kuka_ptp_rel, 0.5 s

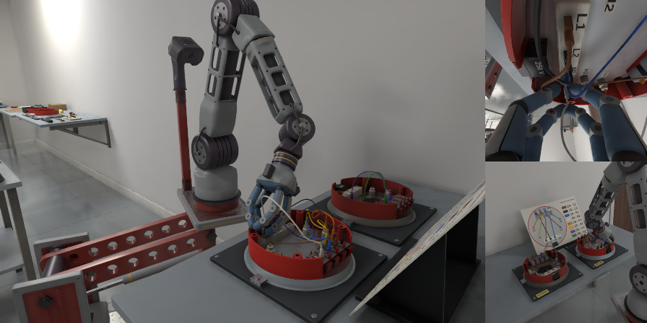R joints 71 12 135 -65 44 49, 294 -430 73, -55 -34 -76, 43 -90 9, 13, tips 19 -15 146, 18 14 147, -18 5 147, -18 -6 147. Torso joints 285. Base. Camera 23 -1037 414, 34 90 -27, 93 -36 -2

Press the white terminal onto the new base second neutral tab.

PTP_REL {A1 -0.04, A2 -0.49, A3 -0.20, A4 0.68, A5 0.31, A6 -0.89}
GRIP(13.5)
